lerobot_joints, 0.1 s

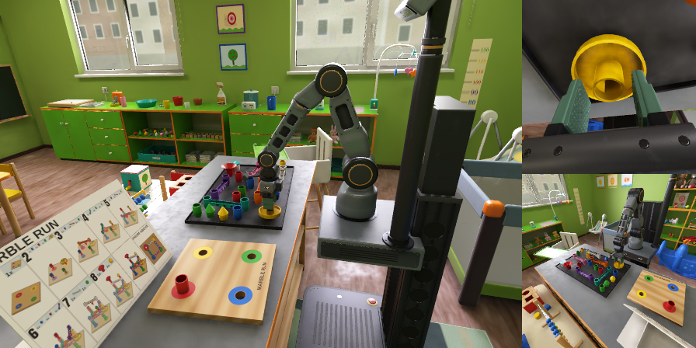R joints -1 14 134 0 32 0, 378 5 63, 0 0 -100, 1 -100 0, 48. Torso joints 444. Base. Camera 144 996 624, 24 -89 -40, -97 -24 -4
{"j1.pos": -0.7, "j2.pos": 13.9, "j3.pos": 134.4, "j4.pos": 0.5, "j5.pos": 31.6, "j6.pos": -0.1, "grip.pos": 51, "t1.pos": 444.2, "forward.pos": 0.0, "left.pos": 0.0, "turn_left.pos": 0.0}

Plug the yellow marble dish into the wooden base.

{"j1.pos": -0.7, "j2.pos": 16.4, "j3.pos": 134.6, "j4.pos": 0.6, "j5.pos": 28.8, "j6.pos": -0.2, "grip.pos": 52, "t1.pos": 444.2, "forward.pos": 0.0, "left.pos": 0.0, "turn_left.pos": 0.0}
